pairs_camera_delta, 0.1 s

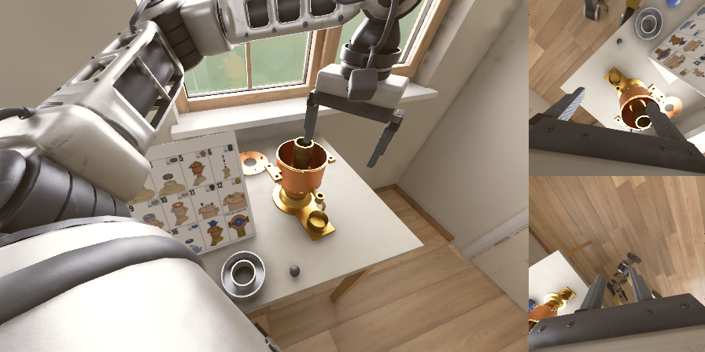R 425 167 60, -1 71 70, 4 70 -71, 42. L 133 -53 350, 0 72 70, -81 -41 42, 108. Base. Head 40 45. Camera 524, 0 -71 -70

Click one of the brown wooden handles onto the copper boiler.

R: position x=+0 y=+0 z=+0 | L: position x=-22 y=-30 z=+40 rotation rx=-0.5 ry=-5.0 rz=-4.2 grip=-7 | base forward=+0 left=+0 turn_left=+0.0
